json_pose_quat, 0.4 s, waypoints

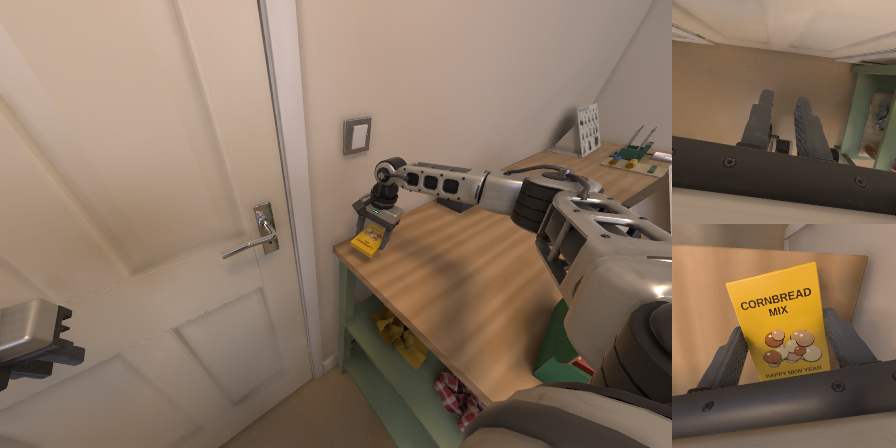R 514 -374 71, 9 11 -99, 92 37 13, 71. L 416 219 160, 30 -1 -95, 0 -100 1, 22. Base. Head -29 35. Camera 117 -42 484, 71 -39 -58, -48 -88 0
{"right": {"position": [0.514, -0.374, 0.071], "rotation": [0.007, 0.555, 0.829, 0.071], "gripper": 0.071}, "left": {"position": [0.416, 0.219, 0.160], "rotation": [0.003, 0.988, 0.002, 0.154], "gripper": 0.022}, "base": [0.000, 0.000, 0.000], "head": [-0.500, 0.619]}

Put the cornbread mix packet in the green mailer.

{"right": {"position": [0.502, -0.354, 0.083], "rotation": [0.042, 0.305, 0.949, 0.065], "gripper": 0.066}}
